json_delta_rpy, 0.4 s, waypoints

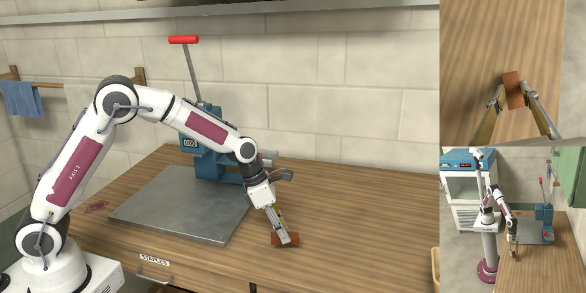R 358 -532 35, 6 -39 -92, -94 -34 8, 35. Camera -494 -783 699, 82 41 -40, 42 -91 -8

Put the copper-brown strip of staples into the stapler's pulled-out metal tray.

{"arm": {"position": {"x": 136.7, "y": 17.2, "z": 90.7}, "rotation": {"roll": -3.7, "pitch": -7.8, "yaw": -7.6}, "grip": 0.19}}
